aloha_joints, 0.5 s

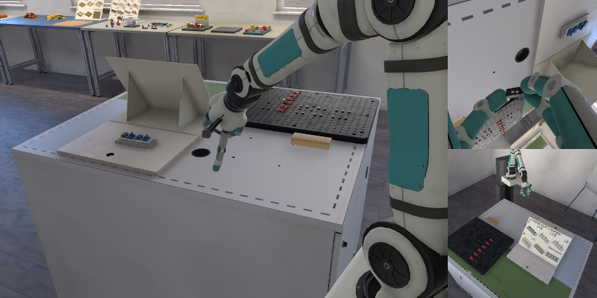R joints 20 4 119 -3 12 29, 626 -201 194, 65 -25 -72, 46 -62 63, 147, tips 0 -118 127, 9 -2 146, 5 8 147, -69 95 130, -24 -8 147. Torso joints 713. Base. Camera -13 520 624, 58 -68 -45, -77 -63 -4
[0.341, 0.077, 2.082, -0.053, 0.209, 0.503, 0.93, 0.000, -0.118, 0.127, 0.009, -0.002, 0.146, 0.005, 0.008, 0.147, -0.069, 0.095, 0.130, -0.024, -0.008, 0.147, 0.713, 0.000, 0.000, 0.000]

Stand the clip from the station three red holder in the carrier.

[0.345, 0.076, 2.083, -0.038, 0.209, 0.487, 0.92, 0.000, -0.118, 0.127, 0.007, -0.001, 0.145, 0.003, 0.005, 0.146, -0.069, 0.095, 0.129, -0.020, -0.007, 0.146, 0.713, 0.027, 0.041, -0.014]
